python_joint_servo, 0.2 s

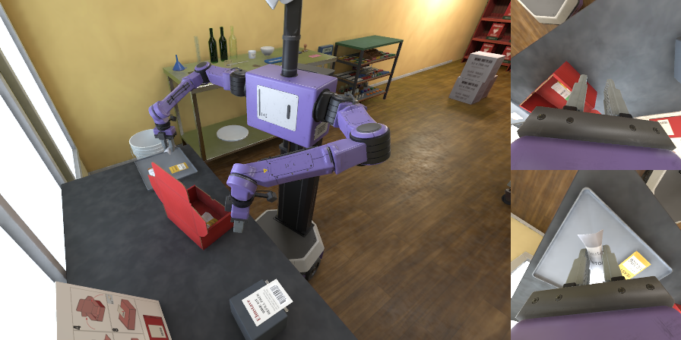R joints 92 102 71 111 -71 -88 3, 359 -507 64, 0 0 -100, -55 84 0, 25. L joints 103 42 67 93 -50 -81 16, 538 164 137, -1 -18 -98, 79 60 -12, 32. Torso joints 765. Base. Camera 908 563 763, -60 -52 -61, -65 76 -2
right.servo_j([1.603, 1.777, 1.235, 1.939, -1.239, -1.534, 0.051])
right.gripper.move(0.025)
left.servo_j([1.793, 0.741, 1.175, 1.623, -0.870, -1.420, 0.284])
left.gripper.move(0.032)
torso.move(0.765)
base.move(0.000, 0.000, 0.000)

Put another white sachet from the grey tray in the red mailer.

right.servo_j([1.617, 1.775, 1.340, 1.995, -1.140, -1.691, 0.163])
left.servo_j([1.793, 0.739, 1.176, 1.620, -0.869, -1.421, 0.284])
